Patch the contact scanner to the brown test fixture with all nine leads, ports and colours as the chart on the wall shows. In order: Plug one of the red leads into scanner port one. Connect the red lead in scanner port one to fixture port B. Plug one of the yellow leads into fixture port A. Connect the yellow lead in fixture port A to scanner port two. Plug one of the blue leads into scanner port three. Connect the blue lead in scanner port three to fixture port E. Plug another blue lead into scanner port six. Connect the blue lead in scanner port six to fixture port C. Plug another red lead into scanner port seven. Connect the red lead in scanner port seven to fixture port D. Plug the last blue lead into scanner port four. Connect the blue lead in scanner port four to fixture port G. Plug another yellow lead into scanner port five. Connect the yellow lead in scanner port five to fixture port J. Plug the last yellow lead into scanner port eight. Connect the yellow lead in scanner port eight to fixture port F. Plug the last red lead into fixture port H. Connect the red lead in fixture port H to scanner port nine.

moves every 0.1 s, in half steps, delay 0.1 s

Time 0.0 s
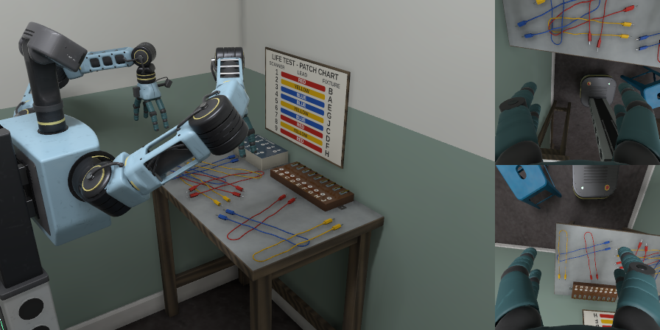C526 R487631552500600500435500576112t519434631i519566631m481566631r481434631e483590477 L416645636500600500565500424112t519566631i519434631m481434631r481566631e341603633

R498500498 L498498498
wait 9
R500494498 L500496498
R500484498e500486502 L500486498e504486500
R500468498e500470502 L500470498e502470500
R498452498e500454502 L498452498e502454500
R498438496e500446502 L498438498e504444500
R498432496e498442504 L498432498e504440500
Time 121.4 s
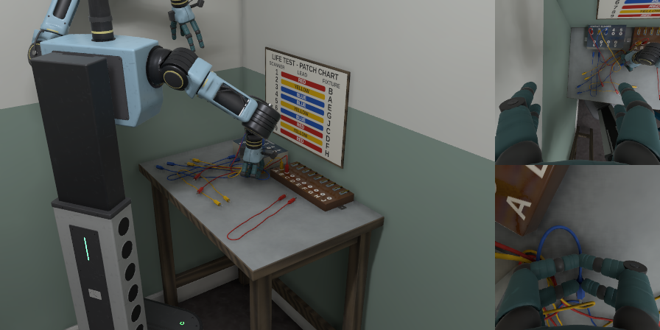C526 R501714664497600501464500407000t519497609i519506610m481513608r481494607e507629592 L444591696509596527559517421112t519566631i519434631m481434631r481566631e365532661

R498484498
hold
hold
hold
hold
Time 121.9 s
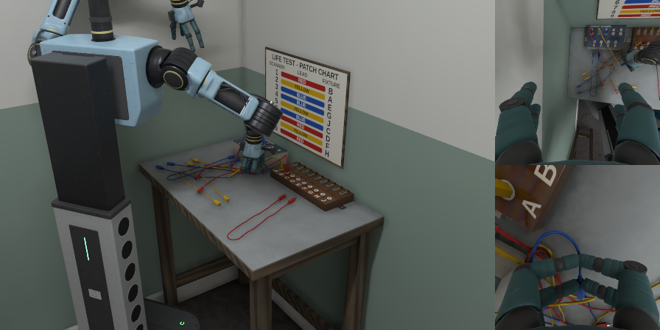C526 R501710664496600501464500407000t519497609i519506610m481513608r481494607e508628592 L444591696509596527559517421112t519566631i519434631m481434631r481566631e365532661

R496516500
R496532500
R498540500
R498534498
R498520498
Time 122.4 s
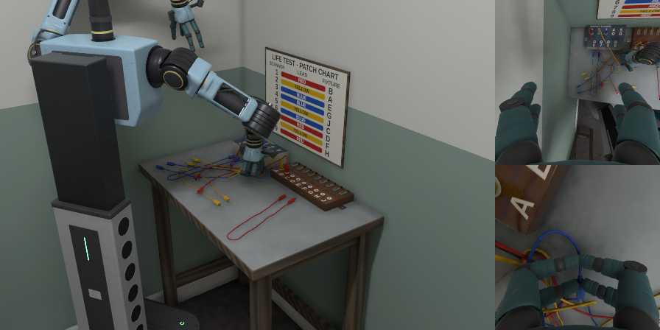C526 R501715664496600501464500407000t519497609i519506610m481513609r481494607e507629593 L444591696509596527559517421112t519566631i519434631m481434631r481566631e365532661

hold
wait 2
Rt500512489i500482482r500514487
Rt500505493i500489488m500489490r500508492
Rt500491498i500504496m500500497r500494499
Rt500483500i500516499m500509500r500484502
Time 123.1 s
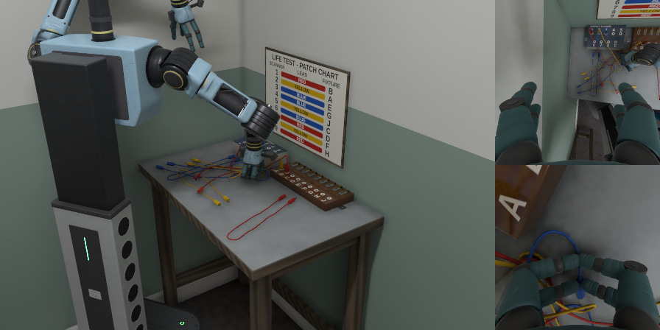C526 R501717664496600501464500407000t519496609i519506609m481513608r481494607e506631593 L444591696509596527559517421112t519566631i519434631m481434631r481566631e365532661

Ri500517501m500511501r500482502
Rt500488502
Rt500494500r500493501
Rr500498501
hold
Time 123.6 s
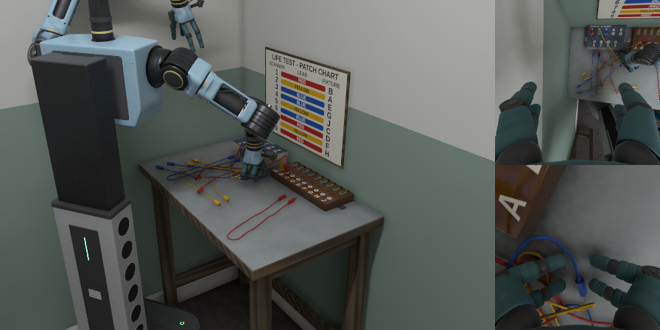C526 R501717664496600501464500407028t519478609i519522609m481523609r481477609e506631593 L444591696509596527559517421112t519566631i519434631m481434631r481566631e365532661

hold
hold
R498494500
R498488500
R498470500
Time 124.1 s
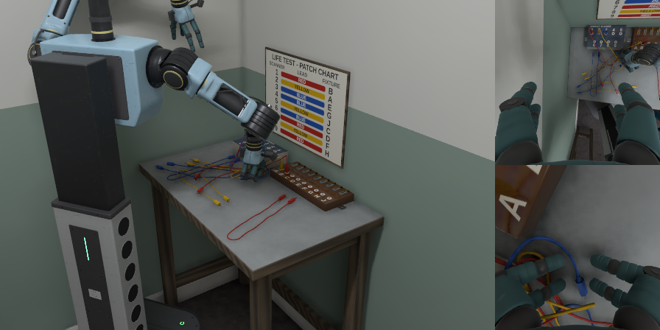C526 R501716664496600501464500407030t519477609i519523609m481523609r481477609e506631593 L444591696509596527559517421112t519566631i519434631m481434631r481566631e365532661

R498456498
R498448498
R498452498
R498464498
R498476500
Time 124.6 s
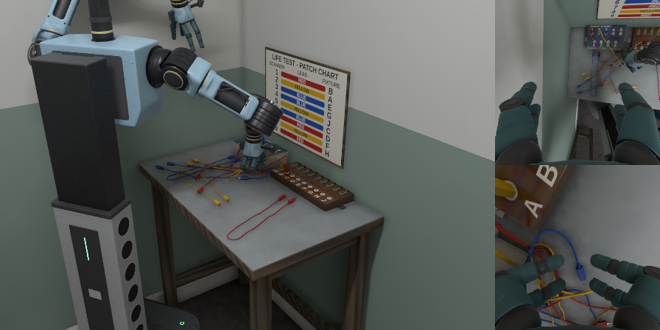C526 R501708664497600502464500407030t519477609i519523609m481523609r481477609e508627591 L444591696509596527559517421112t519566631i519434631m481434631r481566631e365532661

hold
hold
hold
R498498498
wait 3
R494522500500482500500t500505500i500495500m500495500r500505499
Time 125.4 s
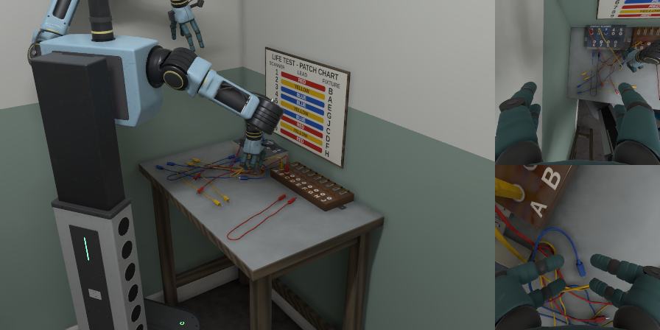C526 R501706664496600501464500407030t519477609i519523609m481523609r481477609e509626591 L444591696509596527559517421112t519566631i519434631m481434631r481566631e365532661

R492542500500466500500
R490556501500456502500t500505500i500495500r500505500
R490556501500458500500t500505500i500495500m500495500r500505500
R492544500502470500500t500505500i500495500m500495500r500505500
R494530500t500505500i500495500r500505500
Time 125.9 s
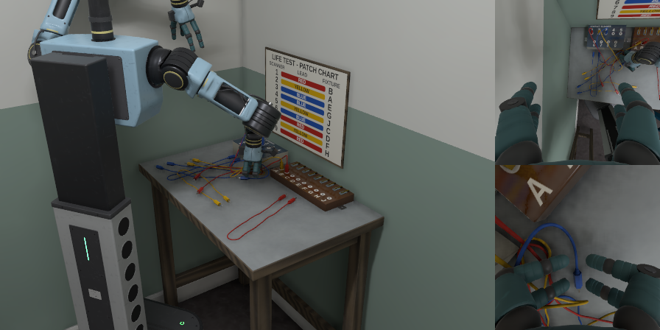C526 R500715664495600500486499401017t519484609i519517609m481517609r481483609e507629593 L444591696509596527559517421112t519566631i519434631m481434631r481566631e365532661

Rt500505500i500495500m500495500r500505500
R498506498t500505500i500495500m500495500r500505500
Rt500505500i500495500r500505500
R498500498t500505500i500495500r500505500
Rt500505500i500495500m500501500r500499500
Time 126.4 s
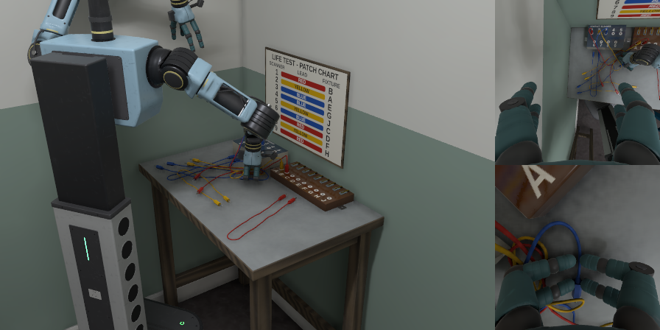C526 R500718664495600501490500400002t519491609i519510609m481512609r481489609e506631594 L444591696509596527559517421112t519566631i519434631m481434631r481566631e365532661

Rt500505500i500495500r500499500
Rt500505500i500495500
Rt500505500i500494499
Rt500505499
Rt500504497i500495496m500496498r500504498
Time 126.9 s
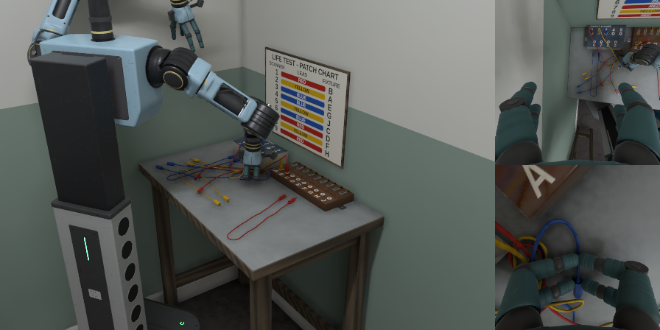C526 R500718664496600501490500400000t519495611i519507611m481513609r481488609e506631594 L444591696509596527559517421112t519566631i519434631m481434631r481566631e365532661

Rt500505495i500493494m500494497r500506497
R498500498i500492494
R498492498t500504496i500493495m500497498r500504498
R498480498
R498462500
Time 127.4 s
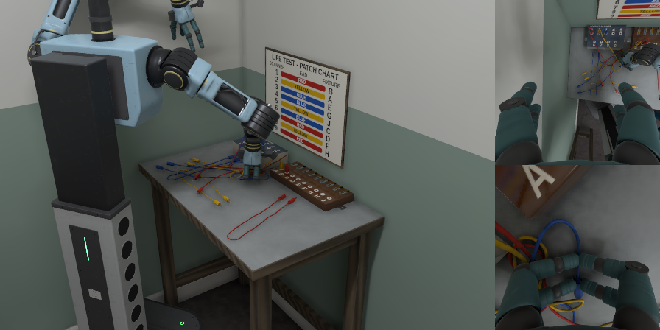C526 R500717664496600501490500400000t519496610i519508610m481511608r481491608e506631594 L444592696509596527559517421112t519566631i519434631m481434631r481566631e365532661

R498452500
R498460500
hold
hold
R498496500
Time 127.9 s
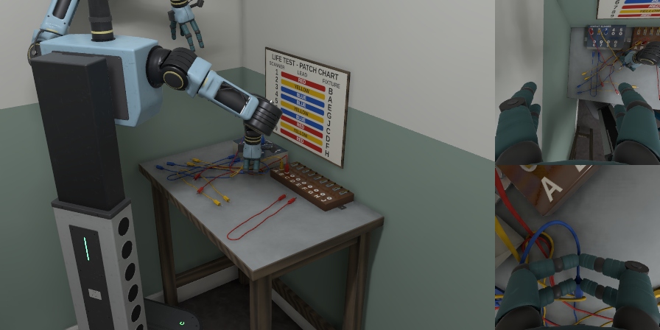C526 R500711664496600501490500400000t519496610i519508610m481511608r481491609e508628593 L444591696509596527559517421112t519566631i519434631m481434631r481566631e365532661

hold
hold
hold
R498488498500500496500
R500474498500498492500
R506444496503496478500
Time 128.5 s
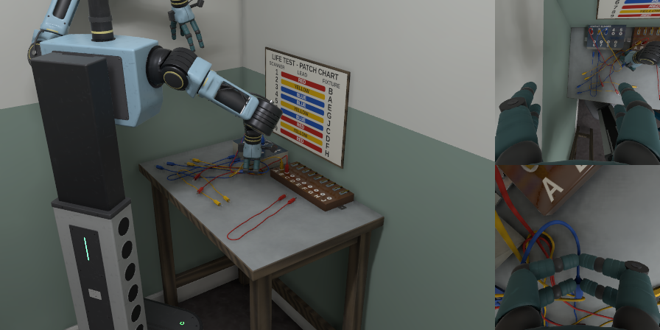C526 R500710664496600501490500400000t519496610i519508610m481511608r481491609e508627593 L444591696509596527559517421112t519566631i519434631m481434631r481566631e365532661

R511416489504492464500
R523394481509492445500
R537384472513494431500
R550386463518496421500
R562396459522498415500
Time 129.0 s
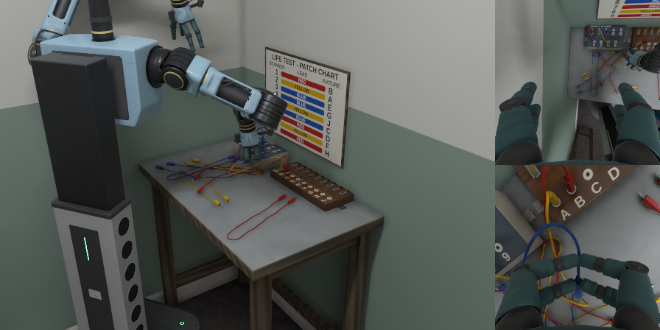C526 R504695662522597505495507400000t519496610i519507610m481511608r481491609e512620588 L444591696509596527559517421112t519566631i519434631m481434631r481566631e365532661

R572410454524498415500
R582424452522500413500t500505497m500496498
R592442449522500413500t500505496i500492494r500504497
R599460447517498411500i500491494m500495497
R605482447514490411500t500506496r500505497
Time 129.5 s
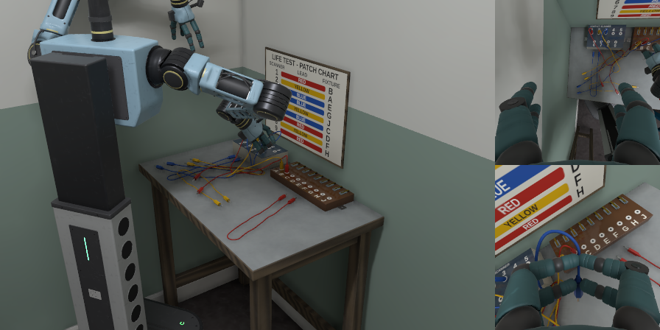C526 R520677653571568519505522403000t519496610i519507610m481510608r481491608e514612580 L444591696509596527559517421112t519566631i519434631m481434631r481566631e365532661

R608504448510482413500t500506495i500490493m500494496r500506496
R604534455502472418500r500506495
R594562463494464426500t500507495i500489492m500493495r500507495
R571588474485458441500
R545600484480458457500t500507494i500488491m500492494r500508494
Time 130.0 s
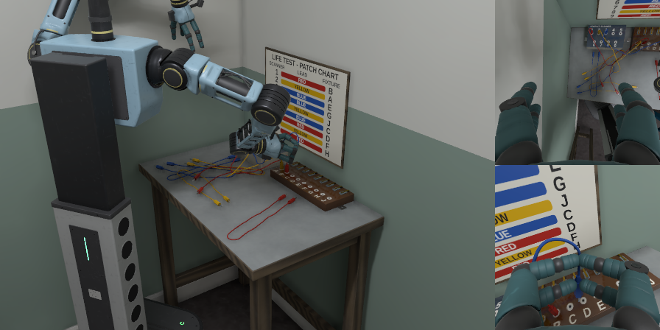C526 R543677645593517533529519406000t519496610i519507610m481510608r481491608e513614577 L444591696509596527559517421112t519566631i519434631m481434631r481566631e365532661

R522586491481466473500t500508494i500488490
R506562494483476487500t500508493i500487490m500491493r500509493
R498536496490486495500t500509493i500486489r500510492
Rm500490493
Rt500509492i500486488m500489492r500511491
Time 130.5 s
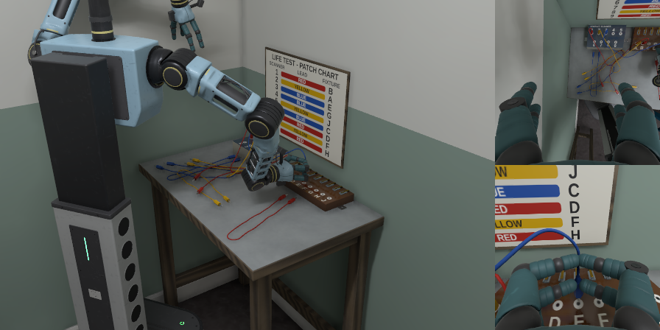C526 R549692644586503551551501414000t519496610i519507610m481510608r481491608e509624579 L444591696509596527559517421112t519566631i519434631m481434631r481566631e364532661

Rt500510492i500485488
Ri500485487m500488491r500512490
Rt500510491i500484486m500488490
Rm500487490r500513489
Rt500511490i500483485m500487489
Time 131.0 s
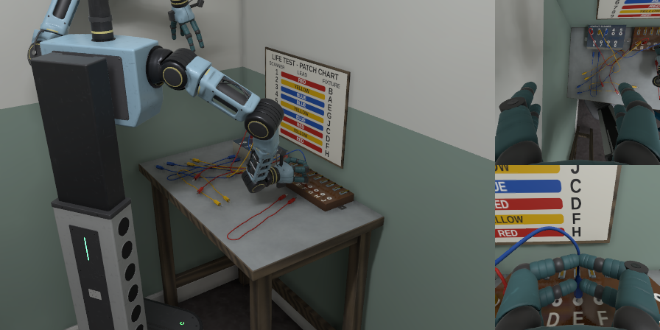C526 R549693644585504552552500415000t519496610i519507610m481510608r481491608e508624579 L444591696509596527559517421112t519566631i519434631m481434631r481566631e365532661

R498498502m500486489r500514488
Ri500482484m500486488r500514487
R498502502t500512489i500482483
R498506502m500485487r500515486
R498510500i500481482r500516486
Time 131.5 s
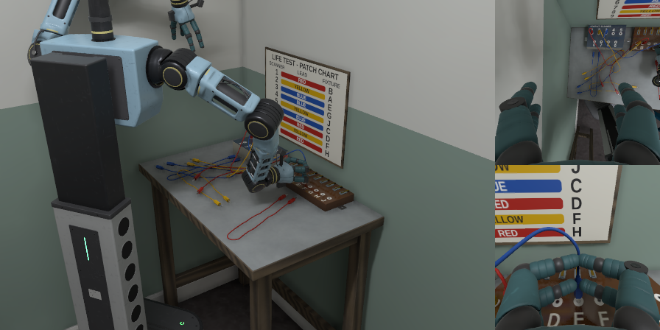C526 R549693644585504552552500415000t519496610i519507610m481510608r481491608e508624579 L444591696509596527559517421112t519566631i519434631m481434631r481566631e365532661

R498512500t500513488i500481481m500484486r500516485
R496516498
R496516498
R496518498
R498516500
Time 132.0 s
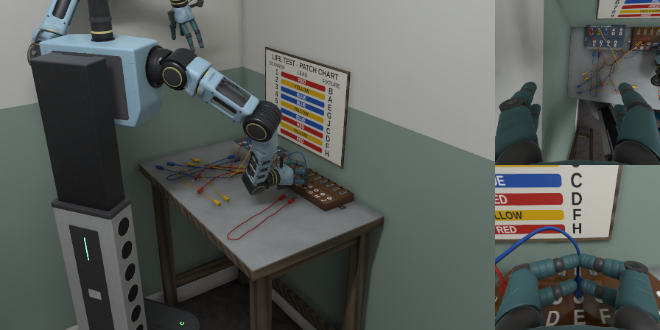C526 R549696644585504552552500415000t519496610i519507610m481510608r481491608e507627580 L444591696509596527559517421112t519566631i519434631m481434631r481566631e365532661

R496518500
R496520498
R496520498
hold
hold
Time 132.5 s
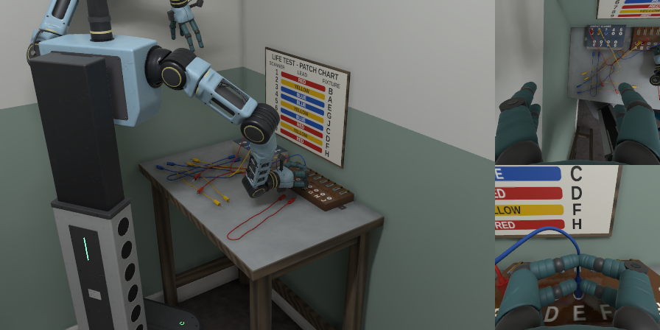C526 R549698644585503552552500415000t519496610i519507610m481510608r481491608e506629581 L443591696509596527559517421112t519566631i519434631m481434631r481566631e365532661

R498500500
hold
hold
hold
hold
